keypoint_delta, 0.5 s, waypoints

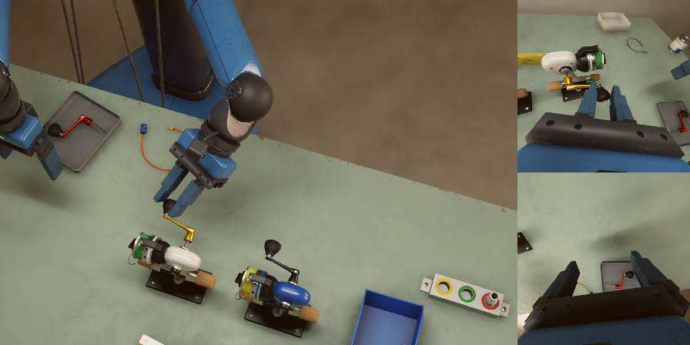R -439 1212 603, 3 99 -10, -89 7 44, 94. L -190 1197 513, -61 57 -54, -69 -5 72, 26. Camera 1343, -3 90 43, 100 4 0

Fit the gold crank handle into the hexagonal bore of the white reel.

R500500499 L496500487507500491494498506
